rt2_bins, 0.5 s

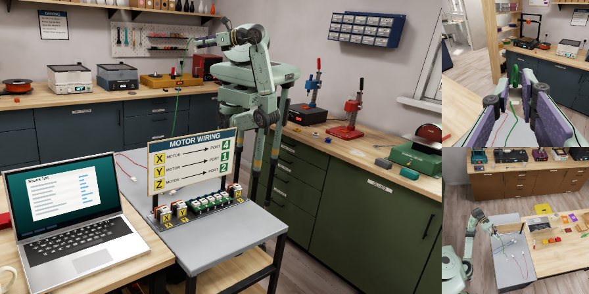R 558 12 579, 27 -93 -24, -96 -28 0, 17. Base. Camera 1684 913 704, -77 -51 -38, -58 81 9

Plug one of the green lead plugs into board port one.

0 56 111 126 121 125 105 254 128 128 128
